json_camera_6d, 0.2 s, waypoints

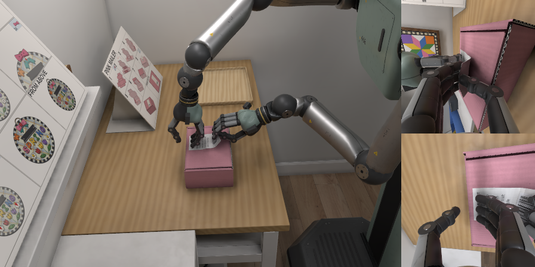R -48 18 1300, -7 79 61, 100 6 4, 30, tips 0 -25 145, 23 23 146, 0 22 146, -23 23 146. L 62 7 1300, -87 40 30, 50 69 52, 0, tips 0 -8 135, 23 -16 147, 0 -16 146, -23 -17 147. Base. Camera 890, -6 -80 -60
{"right": {"position": [-0.048, 0.018, 1.300], "rotation": [0.003, -0.609, 0.793, 0.997, 0.060, 0.042], "gripper": 0.030, "thumb": [0.000, -0.025, 0.145], "index": [0.023, 0.023, 0.146], "middle": [0.000, 0.022, 0.146], "ring": [-0.023, 0.023, 0.146]}, "left": {"position": [0.062, 0.007, 1.300], "rotation": [0.001, -0.599, 0.801, 0.502, 0.693, 0.518], "gripper": 0.000, "thumb": [0.000, -0.008, 0.135], "index": [0.023, -0.016, 0.147], "middle": [0.000, -0.016, 0.146], "ring": [-0.023, -0.017, 0.147]}, "base": [0.000, 0.000, 0.000]}

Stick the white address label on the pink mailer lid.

{"right": {"position": [-0.047, 0.021, 1.304], "rotation": [0.002, -0.610, 0.792, 0.997, 0.060, 0.044], "gripper": 0.030, "thumb": [0.000, -0.025, 0.145], "index": [0.023, 0.023, 0.147], "middle": [0.000, 0.023, 0.147], "ring": [-0.023, 0.023, 0.146]}, "left": {"position": [0.068, 0.007, 1.299], "rotation": [0.001, -0.599, 0.801, 0.502, 0.693, 0.517], "gripper": 0.000, "thumb": [0.000, -0.020, 0.125], "index": [0.023, -0.016, 0.147], "middle": [0.000, 0.009, 0.133], "ring": [-0.023, -0.016, 0.147]}, "base": [0.000, 0.000, 0.000]}
